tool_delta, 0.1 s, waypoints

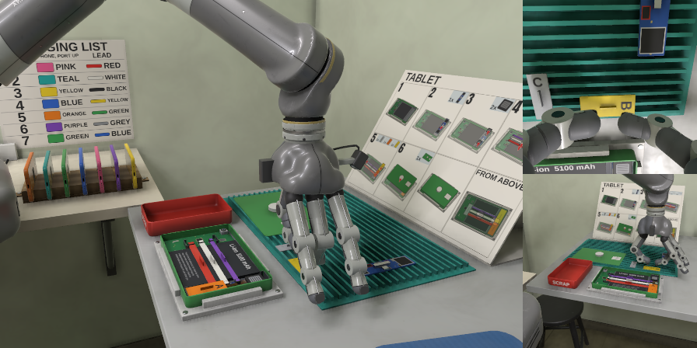R 62 318 590, 2 100 -5, 31 -5 -95, 15, tips 0 -21 158, 30 113 166, 0 18 161, -30 112 168. Camera 1152, 0 31 95, 100 0 0

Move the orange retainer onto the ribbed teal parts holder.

R478504480501499529503t500499500i500509493m500502500r500508493
